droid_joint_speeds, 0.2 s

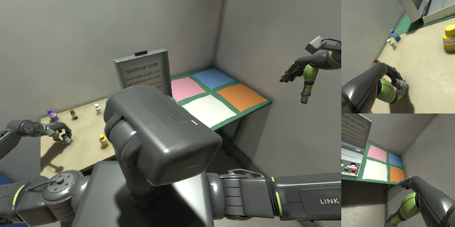R joints 24 117 20 92 116 -94 10, 313 -449 1198, 0 0 -100, 100 0 0, 96, tips 15 -12 123, 21 106 124, 4 106 125, -13 107 122, -28 104 102. L joints 78 102 -83 107 95 -48 -8, 389 490 841, 0 0 -100, -98 20 0, 18, tips 15 -30 124, 24 -65 125, 6 -62 125, -10 -41 57, -22 -40 52. Torso joints 292. Base. Camera -129 -58 1497, 73 1 -68, 1 -100 -1

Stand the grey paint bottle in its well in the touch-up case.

[0.00, 0.00, 0.00, 0.00, 0.00, 0.00, 0.00, 0.00, 0.000, 0.000, 0.000, 0.000, 0.000, 0.000, 0.000, 0.000, 0.000, 0.000, 0.000, 0.000, 0.000, 0.000, 0.000, 0.06, 0.01, 0.16, 0.01, 0.05, -0.21, 0.02, 0.96, 0.000, -0.007, 0.002, 0.000, 0.000, 0.000, 0.000, 0.000, 0.000, 0.000, 0.000, 0.000, -0.002, -0.004, -0.010, 0.000, 0.000, 0.000, 0.00]
